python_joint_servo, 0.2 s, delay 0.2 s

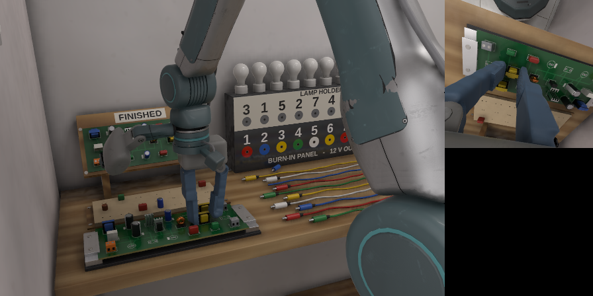R joints 5 21 120 -1 39 15, 480 -39 34, -1 -1 -100, 33 94 -1, 26. Torso joints 41. Base. Camera -98 347 398, 75 -58 -32, -62 -78 -3
arm.servo_j([0.082, 0.372, 2.090, -0.009, 0.683, 0.265])
arm.gripper.move(0.026)
torso.move(0.041)
base.move(0.000, 0.000, 0.000)

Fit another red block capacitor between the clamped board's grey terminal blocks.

arm.servo_j([0.096, 0.348, 2.059, 0.004, 0.729, 0.241])
arm.gripper.move(0.023)
